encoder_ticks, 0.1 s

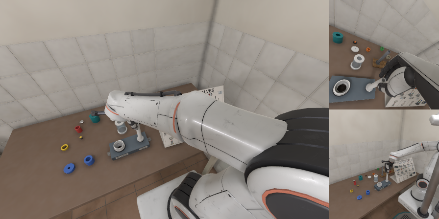R joints -24 -17 135 -55 53 61, 471 87 189, -2 -1 -100, 90 -44 -1, 16, tips 22 48 177, 34 85 178, 9 85 179, -14 57 94, -30 55 84. Torso joints 519. Base. Camera 14 124 737, 64 -28 -71, -40 -92 0
1771,1852,3585,1423,2650,2744,16,22,48,177,34,85,178,9,85,179,-14,57,94,-30,55,84,519,0,0,2048

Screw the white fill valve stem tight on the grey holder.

1788,1832,3601,1448,2602,2700,0,21,48,176,34,79,177,9,84,178,-14,57,93,-29,55,84,519,0,0,2048
